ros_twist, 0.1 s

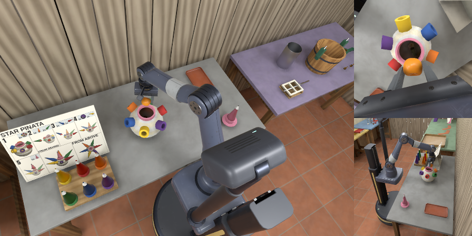R 541 147 246, 0 0 -100, 44 90 0, 48. Base. Camera -103 433 1275, 41 -32 -86, -45 -89 12

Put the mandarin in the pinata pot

twist: {linear: {x: -0.070, y: 0.031, z: -0.070}, angular: {x: 0.00, y: 0.00, z: 0.00}}
gripper: {position: 0.039}
cmd_vel: {linear: {x: 0.000, y: 0.000}, angular: {z: 0.00}}
